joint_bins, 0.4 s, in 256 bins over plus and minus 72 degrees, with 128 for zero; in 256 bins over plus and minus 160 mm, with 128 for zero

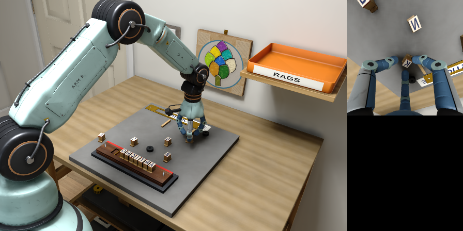R joints 33 40 87 6 47 -44, 459 -312 64, 0 0 -100, 99 12 0, 36, tips 0 -26 146, 23 13 147, -22 13 147. Torso joints 272. Base. Camera -491 -450 739, 83 18 -53, 23 -97 4

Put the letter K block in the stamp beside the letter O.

128 130 128 128 126 129 64 128 128 128 128 128 128 128 128 128 128 128 128 128
